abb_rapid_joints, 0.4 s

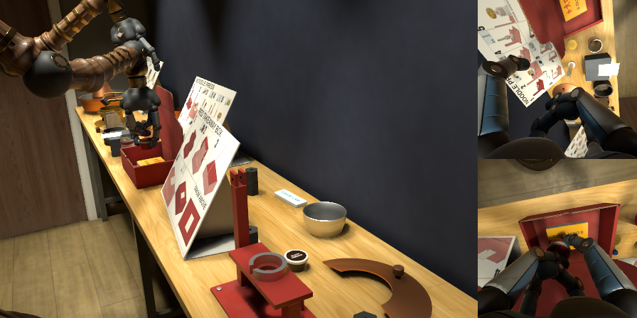R joints 8 42 -64 74 36 -94 18, 673 62 136, 0 0 -100, 83 56 0, 0, tips 0 17 152, 31 0 186, 0 -24 111, -31 0 186. L joints 38 36 -47 104 23 -110 40, 751 286 344, 31 3 -95, -89 -36 -30, 0, tips 0 -17 151, 83 0 179, 0 24 112, -82 0 179. Torso joints 529. Base. Camera 338 -1388 566, 40 85 -34, 90 -44 -6
T_ROB_R: MoveAbsJ [8.4,41.6,-64.2,74.2,36.4,-94.1,17.9], vmax, fine, tool0;
T_ROB_R: g_MoveTo 0.0;
T_ROB_R: Set_thumb [0.0,17.2,152.4];
T_ROB_R: Set_index [30.7,0.0,186.2];
T_ROB_R: Set_middle [0.0,-24.2,111.4];
T_ROB_R: Set_ring [-30.7,0.1,186.2];
T_ROB_L: MoveAbsJ [37.9,35.9,-46.6,104.2,22.5,-109.9,39.6], vmax, fine, tool0;
T_ROB_L: g_MoveTo 0.0;
T_ROB_L: Set_thumb [0.0,-17.4,151.2];
T_ROB_L: Set_index [82.5,0.1,179.3];
T_ROB_L: Set_middle [0.0,24.1,112.1];
T_ROB_L: Set_ring [-81.7,0.4,179.1];
Set_torso [529.4];
Set_base [0.0,0.0,0.0];

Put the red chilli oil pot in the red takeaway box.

T_ROB_R: MoveAbsJ [7.1,40.3,-64.3,70.0,35.2,-90.0,16.7], vmax, fine, tool0;
T_ROB_R: Set_thumb [0.0,21.4,148.4];
T_ROB_R: Set_index [25.6,0.1,184.7];
T_ROB_R: Set_middle [0.0,-26.2,114.0];
T_ROB_R: Set_ring [-25.7,0.1,184.7];
T_ROB_L: Set_thumb [0.0,-22.0,146.5];
T_ROB_L: Set_index [82.3,0.1,179.9];
T_ROB_L: Set_middle [0.0,26.0,113.8];
T_ROB_L: Set_ring [-82.5,0.4,179.6];
Set_base [-0.1,0.1,0.0];
